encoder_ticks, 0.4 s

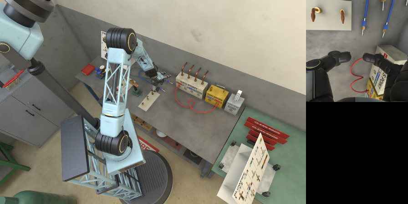R joints -54 44 0 114 -30 12 47, 468 497 159, 20 9 -98, 80 56 21, 26, tips 0 -26 158, 30 124 157, 0 24 160, -30 122 160. Torso joints 675. Base. Camera 278 -404 1344, 6 55 -84, 94 -32 -15
1439,2552,2044,3346,1711,2185,2587,26,0,-26,158,30,124,157,0,24,160,-30,122,160,675,0,0,2048

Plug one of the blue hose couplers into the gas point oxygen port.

1431,2656,2077,3181,1828,2305,2673,26,0,-26,159,30,124,157,0,24,160,-30,126,156,675,0,0,2048
